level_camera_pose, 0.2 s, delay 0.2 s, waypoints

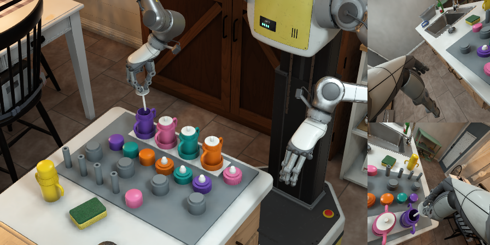R -170 1157 1617, 0 100 0, -96 0 -28, 1, tips 17 40 134, 25 58 135, 6 57 136, -11 47 60. L 280 1183 1253, 0 100 0, 63 0 78, 104, tips 9 10 133, 25 -112 135, 7 -113 135, -11 -113 131. Base. Camera 1366, -2 63 78, 100 3 0
R457789654500600500404500472001t500500500i500500500m500500500r500500500 L570796563500600500563500578104t500500500i500500500m500500500r500500500 B500500500

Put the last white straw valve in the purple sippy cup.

R457800654500600500404500472000t499508497i499496499m500495498
